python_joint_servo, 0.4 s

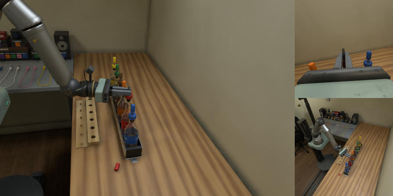R joints 13 34 0 122 0 -65 0, 668 -148 233, 97 -23 -3, -23 -97 0, 8. Torso joints 511. Base. Camera 516 -839 655, 27 80 -53, 96 -27 9
arm.servo_j([0.230, 0.597, 0.001, 2.138, 0.008, -1.136, -0.007])
arm.gripper.move(0.008)
torso.move(0.511)
base.move(0.000, 0.000, 0.000)

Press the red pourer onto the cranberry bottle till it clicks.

arm.servo_j([0.228, 0.605, 0.000, 2.137, 0.010, -1.141, -0.007])
arm.gripper.move(0.000)
